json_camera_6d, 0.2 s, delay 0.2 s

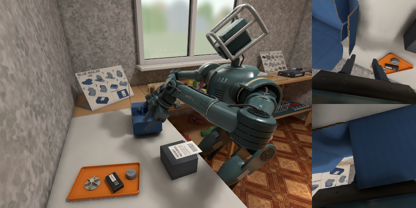R -112 33 1056, -81 58 4, 22 38 -90, 2. L -41 89 699, -56 71 42, 21 62 -76, 50. Base. Camera 495, -3 -92 -40
{"right": {"position": [-0.112, 0.033, 1.056], "rotation": [0.540, 0.721, 0.434, 0.221, 0.377, -0.900], "gripper": 0.002}, "left": {"position": [-0.041, 0.089, 0.699], "rotation": [0.801, 0.333, 0.498, 0.215, 0.617, -0.758], "gripper": 0.050}, "base": [0.000, 0.000, 0.000]}

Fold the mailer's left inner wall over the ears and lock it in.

{"right": {"position": [-0.112, 0.046, 1.062], "rotation": [0.577, 0.695, 0.430, 0.219, 0.376, -0.901], "gripper": 0.000}, "left": {"position": [-0.040, 0.133, 0.724], "rotation": [0.737, 0.231, 0.636, 0.202, 0.821, -0.533], "gripper": 0.050}, "base": [0.000, 0.000, 0.000]}
